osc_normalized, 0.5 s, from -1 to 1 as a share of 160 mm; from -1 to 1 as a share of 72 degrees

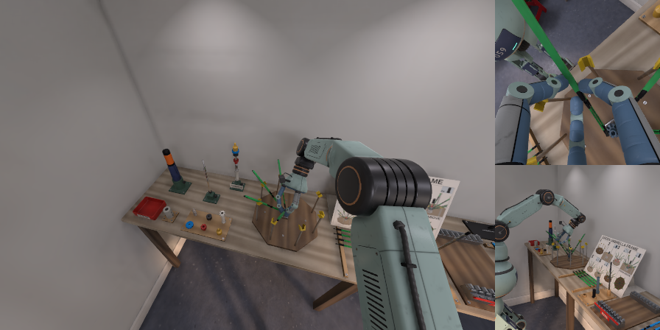R 436 175 184, -65 20 -74, 75 33 -57, 19, tips 0 -21 146, 9 5 146, -19 9 147. Base. Camera 55 230 740, 72 18 -67, 24 -97 0

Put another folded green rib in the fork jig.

[0.003, 0.093, -0.134, -0.025, 0.030, -0.036, 0.95, 0.000, 0.000, 0.000, 0.000, 0.000, 0.000, 0.000, 0.000, 0.000, 0.000, 0.000, 0.000]
